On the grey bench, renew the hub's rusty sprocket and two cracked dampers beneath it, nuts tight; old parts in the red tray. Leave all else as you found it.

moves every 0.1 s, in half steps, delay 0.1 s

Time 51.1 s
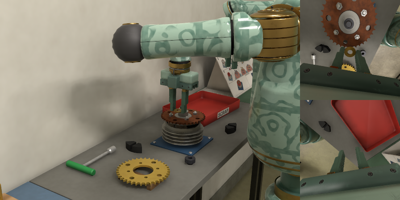C518 R577585615500600500457500590029e646533637 L522605539501600502583500444029e488538475

L476592423
L482588440
L489572468
L498558489
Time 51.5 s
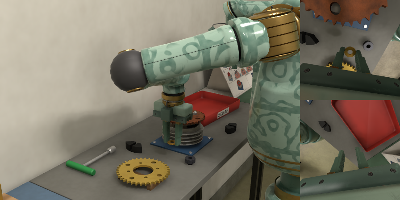C518 R577585615500600500457500590029e646533637 L517622524501600502583500444029e489550458

L500544500
L500534500
L500524500
L500514498
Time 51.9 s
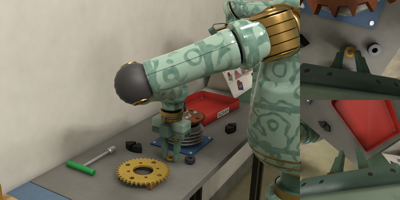C518 R577585615500600500457500590029e646533637 L516635522501600501583500444029e491556457

L500506500
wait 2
L500502500
L500502500500500500513
hold
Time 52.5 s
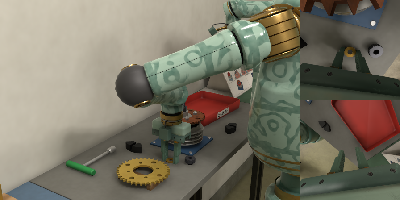C518 R577585615500600500457500590029e646533637 L516637522501600501583500444029e491557457

L500500500
hold
L500496500
L500472500
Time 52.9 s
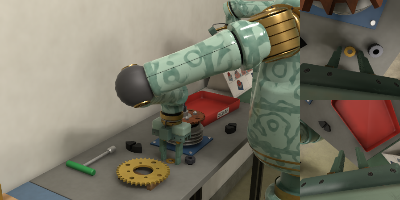C518 R577585615500600500457500590029e646533637 L516636521501600501583500444042e491557457

L502442502500500500496
L504420515500506500500
L509410530500514500500
L516406547500520500500
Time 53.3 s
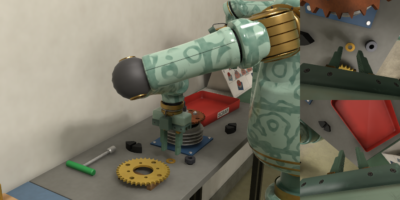C518 R577585615500600500457500590029e646533637 L517626523501600502582500442038e489551457

L520408560500520500500
L525412569500518500500
L526418575500518500500
L529422582500520500500
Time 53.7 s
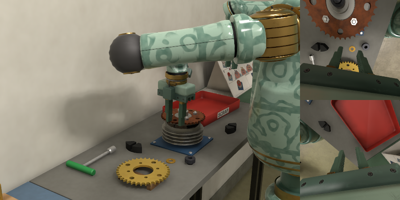C518 R577585615500600500457500590029e646533637 L521607534500600502573501431038e487540470

L529430584500520500500e518462584
L527450580500518500500e525478581
L523474567500518500500
L513502541
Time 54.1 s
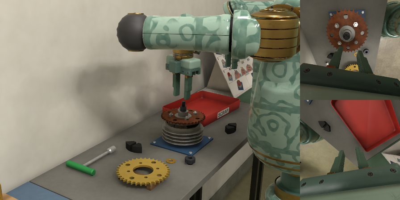C518 R577585615500600500457500590029e646533637 L526594549501600501564501423038e491531488

L504522513
L500524500
L500516498
hold
